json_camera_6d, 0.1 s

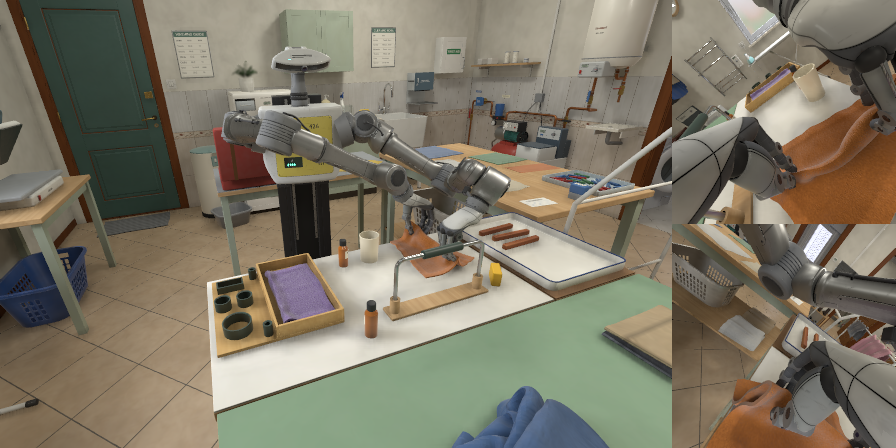R 270 18 1134, 7 91 41, 93 -20 29, 24, tips 15 30 134, 25 70 136, 6 71 135, -11 70 132. L 330 88 1000, 0 92 40, 92 -16 35, 0, tips 17 -41 135, 26 -54 136, 3 -54 135, -11 -51 131. Base. Camera 1344, -3 -91 -41
{"right": {"position": [0.270, 0.018, 1.134], "rotation": [-0.350, -0.365, 0.863, 0.934, -0.202, 0.293], "gripper": 0.024, "thumb": [0.015, 0.030, 0.134], "index": [0.025, 0.070, 0.136], "middle": [0.006, 0.071, 0.135], "ring": [-0.011, 0.070, 0.132]}, "left": {"position": [0.330, 0.088, 1.000], "rotation": [-0.386, -0.366, 0.847, 0.922, -0.155, 0.353], "gripper": 0.000, "thumb": [0.017, -0.041, 0.135], "index": [0.026, -0.054, 0.136], "middle": [0.003, -0.054, 0.135], "ring": [-0.011, -0.051, 0.131]}, "base": [0.000, 0.000, 0.000]}

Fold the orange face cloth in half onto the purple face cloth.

{"right": {"position": [0.272, 0.019, 1.134], "rotation": [-0.350, -0.364, 0.863, 0.934, -0.202, 0.294], "gripper": 0.017, "thumb": [0.016, 0.033, 0.134], "index": [0.025, 0.064, 0.136], "middle": [0.006, 0.067, 0.135], "ring": [-0.011, 0.064, 0.132]}, "left": {"position": [0.330, 0.088, 1.000], "rotation": [-0.386, -0.366, 0.847, 0.922, -0.155, 0.354], "gripper": 0.000, "thumb": [0.023, -0.083, 0.112], "index": [0.018, -0.030, 0.124], "middle": [0.006, -0.044, 0.129], "ring": [-0.011, -0.051, 0.132]}, "base": [0.000, 0.000, 0.000]}
